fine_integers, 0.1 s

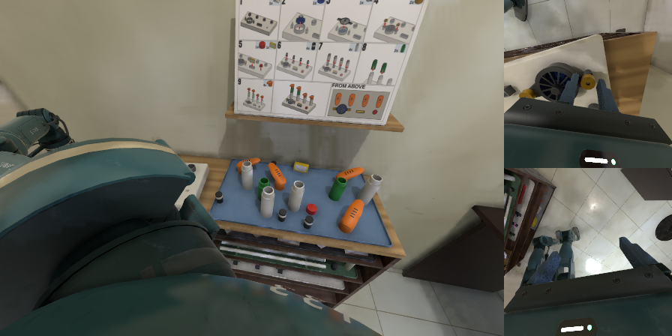R 282 -361 257, 0 0 -100, 0 -100 0, 110. L -70 796 96, 0 0 -100, -29 96 0, 35. Base. Head 49 41. Camera 84 64 531, 49 57 -66, 76 -65 0
28236,-36129,25714,-31411,11,9,11000,-6991,79582,9632,-4572,31072,-23,3455,0,0,0,8622,7204

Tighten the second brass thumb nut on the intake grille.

28222,-36146,25705,-31411,9,6,11000,-6992,79581,9632,-12079,28988,-19,3455,-4,-4,3,8601,7199
